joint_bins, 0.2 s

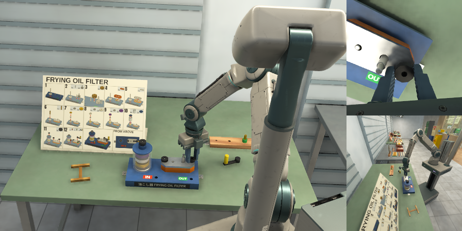R joints 30 48 35 107 -42 40 -157, 553 -36 85, -1 0 -100, 11 -99 0, 27. Torso joints 600. Base. Camera -513 563 1060, 76 -36 -54, -41 -91 4

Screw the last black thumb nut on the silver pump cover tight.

118 123 114 128 143 122 179 44 128 128 128 128
